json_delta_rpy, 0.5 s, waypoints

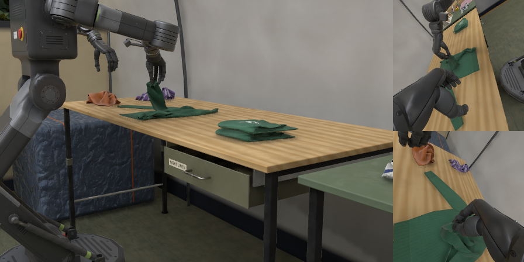R 473 65 925, 0 0 -100, 65 76 0, 0, tips 16 40 125, 22 52 126, 7 52 126, -12 47 122, -27 49 110. L 341 297 978, 0 -1 -100, -43 90 -1, 55, tips 15 -11 124, 21 -82 125, 4 -82 125, -12 -82 121, -28 -84 109. Base. Camera -466 -1696 1062, 54 82 -18, 83 -55 0

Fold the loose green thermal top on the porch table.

{"right": {"position": {"x": -28.0, "y": -30.6, "z": -21.4}, "rotation": {"roll": -0.1, "pitch": 0.6, "yaw": -10.4}, "thumb": {"thumb_x": 5.5, "thumb_y": 46.4, "thumb_z": -28.6}, "index": {"index_x": -4.2, "index_y": -28.6, "index_z": -15.2}, "middle": {"middle_x": -2.2, "middle_y": -13.6, "middle_z": -7.6}, "ring": {"ring_x": 0.0, "ring_y": -0.1, "ring_z": 0.0}, "little": {"little_x": 0.1, "little_y": 0.0, "little_z": 0.0}}, "left": {"position": {"x": -0.1, "y": -0.2, "z": 0.4}, "rotation": {"roll": 0.0, "pitch": -0.1, "yaw": 0.0}, "thumb": {"thumb_x": 0.0, "thumb_y": 0.1, "thumb_z": 0.0}, "index": {"index_x": 0.0, "index_y": -0.2, "index_z": 0.0}, "middle": {"middle_x": 0.0, "middle_y": -0.4, "middle_z": -0.1}, "ring": {"ring_x": 0.0, "ring_y": -0.2, "ring_z": 0.0}, "little": {"little_x": 0.0, "little_y": -0.2, "little_z": 0.0}}, "base": {"forward": 0.1, "left": 0.0, "turn_left": 0.0}}
